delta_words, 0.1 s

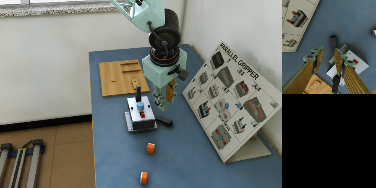R 99 582 727, 10 95 28, -76 26 -60, 34. Camera 710, 1 60 80, 100 -1 0

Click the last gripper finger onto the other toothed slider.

R right 4 down 16 away 3 tipnear 10 ccw 2 tipright 3
